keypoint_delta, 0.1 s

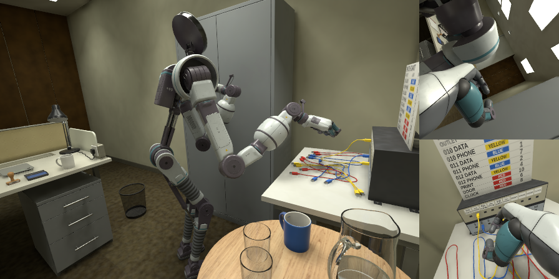R 637 292 1099, 63 69 36, 50 -1 -86, 7, tips 24 39 133, 27 78 135, 9 54 93. L -4 -25 1620, -24 -18 95, 97 -1 24, 7, tips 24 -39 133, 26 -78 136, 9 -54 93. Base. Camera 1251, -2 24 97, 100 7 0

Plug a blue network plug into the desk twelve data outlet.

R482500490473494533478494548t500500500m500500500 L500500500496500498505500500t500500500i500500499m500500499 B500500500
